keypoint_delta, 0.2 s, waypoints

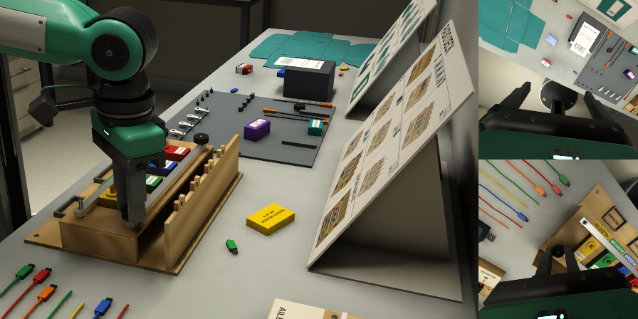R -126 353 594, 0 100 0, -57 0 82, 24. L 35 112 1408, 0 100 0, 0 0 -100, 110. Base. Camera 431, 1 43 90, 100 -3 0

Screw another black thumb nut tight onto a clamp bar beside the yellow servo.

R500500501495499505506499491 L500500500 B500500500
